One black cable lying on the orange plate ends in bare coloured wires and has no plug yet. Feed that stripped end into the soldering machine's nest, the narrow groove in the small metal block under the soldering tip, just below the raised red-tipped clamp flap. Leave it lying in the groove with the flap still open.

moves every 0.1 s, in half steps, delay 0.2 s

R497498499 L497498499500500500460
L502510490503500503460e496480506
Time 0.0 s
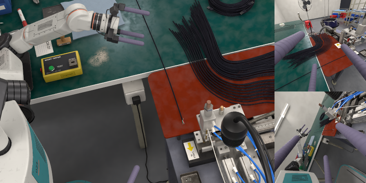C556 R478816379533522592592517464116e397846256 L479824527596525487490487401116e334857545

L510530474512500508460e494456516
L517552455519498513500
L523570439521498517460
L523576433521498517460
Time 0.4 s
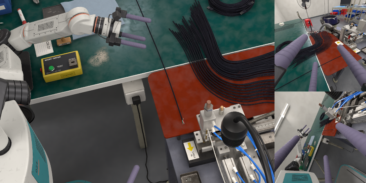C556 R477816379533522592592517463116e397846256 L481828523595529489490493401083e333853546

L520572436520498515460
L518564442519498513464
L516556451516498512500
L512550458514498511500
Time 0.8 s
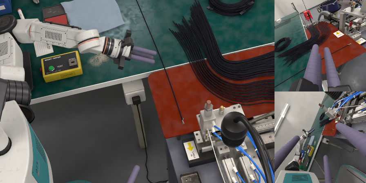C556 R477816379533522592591517463116e397846256 L486845510591542496492507401013e339839552

L513548461514500511500
L517548460516500511500e581408505
L519552459516498512500e596426499
L521560453516498512500e612438491
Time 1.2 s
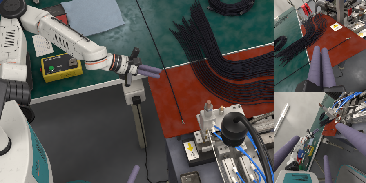C556 R477816379533522592591517463116e397846256 L490856500587549502492518402008e353819556

L526564451519498513500e626446483
L528560459521498517500e623466476
L524550470518498516500e602476474
L517538479516500512500e580478473
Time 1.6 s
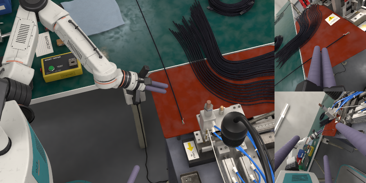C556 R478816379533522592591517463116e397846256 L495869491582557510491530405008e375805554

L510522489512500508500
hold
hold
hold
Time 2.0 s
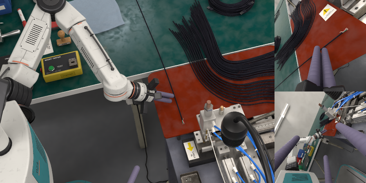C556 R478816378533522592591517463116e397847256 L499877487577562517489539409008e393801548

hold
hold
L497498503
hold
hold
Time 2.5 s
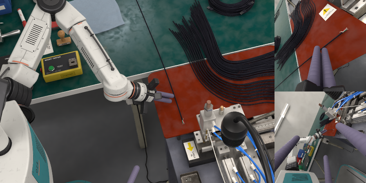C556 R477816378533522592591517463116e396847256 L499877487577562517489539409008e394801548

hold
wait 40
L515508504
L532520508
L532524508
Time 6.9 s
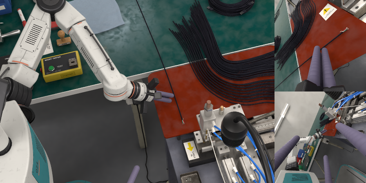C556 R477816379533522592591517464116e397846256 L499877488577562517489539409008e393801548

L524522505500500500500
L510518502
L501510502
L498508501
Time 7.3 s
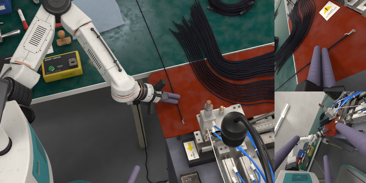C556 R478816379533522592591517463116e397846256 L506882489576562517489539409008e398802546

R498498501 L500506500
L507506501
L519506503
L532506503
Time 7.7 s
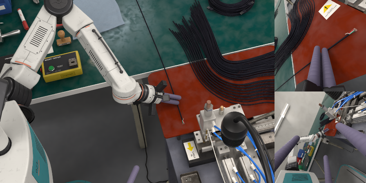C556 R477816379533522592592517463116e397846256 L506883489577562517489539409008e399803546

L542506501
L547506497
L545506493
L537506485498500501500
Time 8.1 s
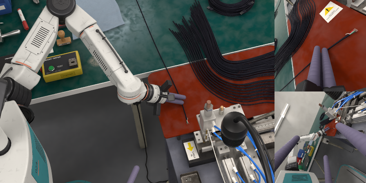C556 R477816378533522592591517463116e397846256 L512883489576562517489539409008e403802544

L529506481
L521506478
L513506479
hold
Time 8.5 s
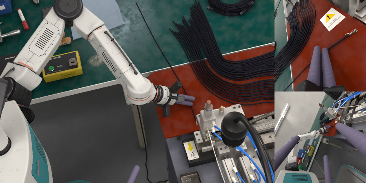C556 R477816379533522592592517463116e397846256 L520883487576562518489539409008e410801540

hold
L498506496
hold
L499506494
L500506489
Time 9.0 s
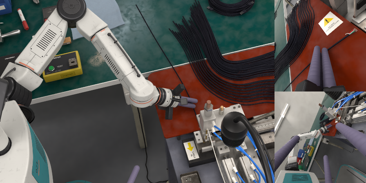C556 R477816379533522592591517463116e397846256 L521883484576562518489539409008e413801538

L501506482
L504506474
L505506467
L504506461
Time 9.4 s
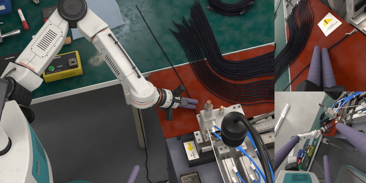C556 R477816379533522592591517463116e397846256 L522883483576562518490539409008e414801537

L506506456
L506506456
L506506460
L503506468
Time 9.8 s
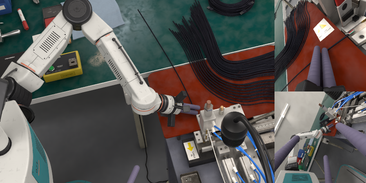C556 R477816379533522592591517463116e397846256 L524883476576562518490539409008e420800533

L502506475
L500506480
L498506486
hold
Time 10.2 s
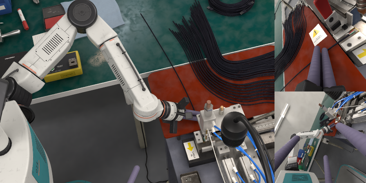C556 R478816379533522592591517463116e397846256 L525883469576562518490539409008e424799529

hold
hold
L498494495
L495480494498500501510
L484458498500500500509
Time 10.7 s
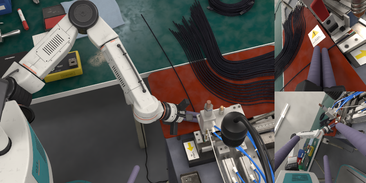C556 R477816379533522592592517463116e397846256 L525883468576562518490539409008e425799528

L465442500500500500540
L444436503500500500540
R496498502 L430438505500500500540
L428446506500500500540
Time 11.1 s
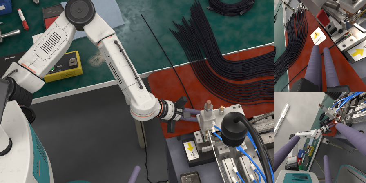C556 R478816378533522592591517464116e397846256 L522876467576562517489539409018e421795529

L435458503500500500540
L451472502500500500540
L466482502500498500540
L483492501500498500518
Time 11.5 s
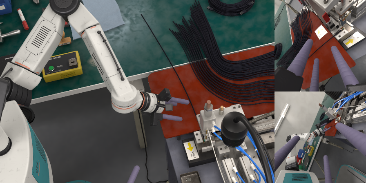C556 R478816378533522592592517464116e397847256 L507864468577562517489539408072e410788535

L494496501
hold
R496498502
hold
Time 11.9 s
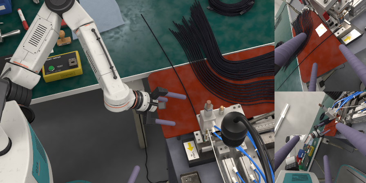C556 R478816378533522592591517464116e397846256 L503862468577562517489539408115e408787536

hold
hold
hold
hold
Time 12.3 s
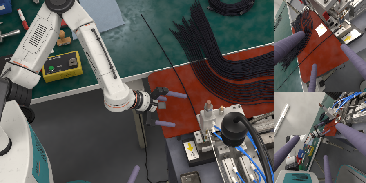C556 R478816378533522592592517464116e397846256 L502862468576562518490539408116e408787536

hold
hold
hold
hold
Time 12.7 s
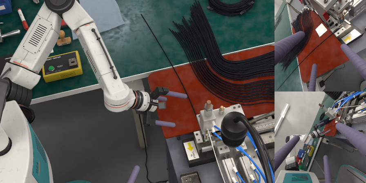C556 R478816378533522592592517464116e397846256 L503862468576562518490539408116e408787536

done
